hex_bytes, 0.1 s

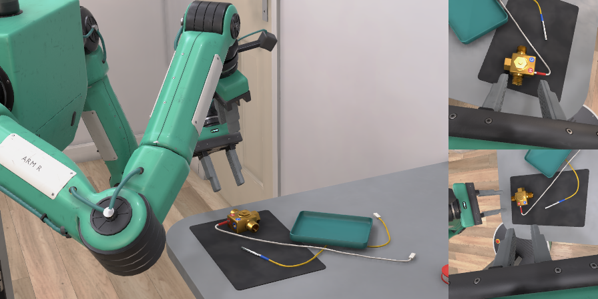R -7 460 1247, 11 92 36, 49 27 -83, 22. L -14 646 1392, 31 78 -54, -87 0 -50, 45. Camera 730, -1 38 92, 100 3 0

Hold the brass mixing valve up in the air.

800800800800800800CBF800800800800800800981
